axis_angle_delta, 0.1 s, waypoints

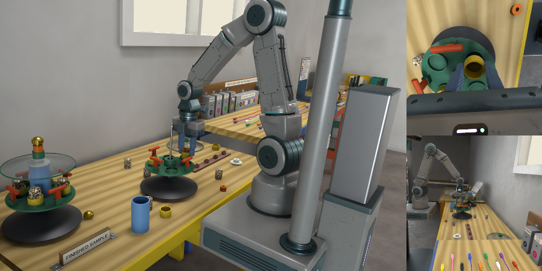R 427 -30 148, 0 -1 -100, -100 -5 0, 36. Base. Camera -296 884 570, 56 -78 -29, -80 -60 7

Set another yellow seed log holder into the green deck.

position: 0.2 0.1 -1.4; rotation: 0.60 -0.79 -0.13 0.3; gripper: 3.2
base: 0.0 0.0 0.0
